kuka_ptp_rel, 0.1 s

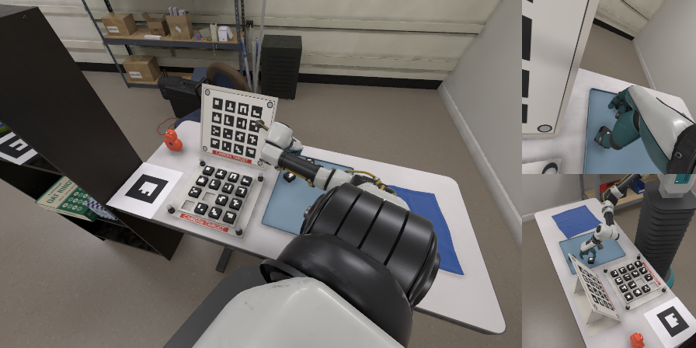R joints -7 49 94 13 -87 100, 343 -587 101, 7 3 -100, -6 -100 -3, 36, tips 15 12 124, 15 82 126, 7 43 74, -10 40 66, -21 39 60. Torso joints 415. Base. Head -50 51. Camera 42 -64 732, 40 -48 -78, -77 -64 0

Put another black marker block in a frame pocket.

PTP_REL {A1 2.49, A2 -0.51, A3 -5.09, A4 -0.84, A5 -2.01, A6 6.58}
GRIP(35.7)
